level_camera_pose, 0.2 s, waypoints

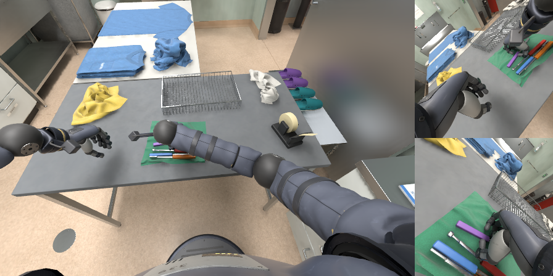R -147 597 409, 0 100 -1, -12 1 99, 13, tips 17 27 106, 18 66 108, 6 44 75, -10 40 66, -21 39 59. L -351 506 313, 9 100 -2, -24 0 -97, 20, tips 15 -29 124, 21 -64 126, 4 -64 125, -12 -65 121, -28 -67 109. Base. Head -6 54. Camera 1437, 0 81 58, 100 0 0
R463649352500600499488501599013t500500500i500500500m500500500r500500500l500500500 L412626328509600498476500403020t500500500i500500500m500500500r500500500l500500500 B500500500 E500500

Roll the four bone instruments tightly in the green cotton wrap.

R463650352500600500485500599013 Lt500500501i499501499m500499500l500501500 E499500
